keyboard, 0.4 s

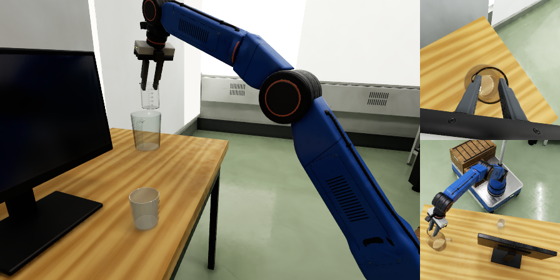R -230 115 927, -26 90 36, 81 0 58, 36. Camera 1130, 1 33 94, 100 -4 0

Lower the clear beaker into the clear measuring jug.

> a19 f58 w2 z6
